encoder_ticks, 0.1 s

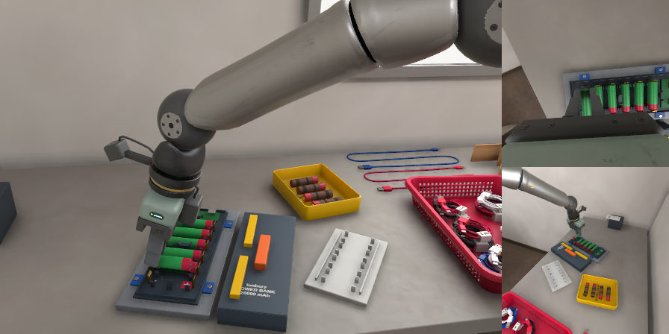R joints 28 49 -5 73 10 44 -20, 640 -348 890, 25 -8 -97, -30 -95 0, 16. Torso joints 489. Camera 604 216 1301, -17 -89 -43, -98 17 3
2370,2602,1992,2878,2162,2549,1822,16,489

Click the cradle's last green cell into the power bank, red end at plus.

2371,2605,1994,2878,2163,2547,1821,0,489
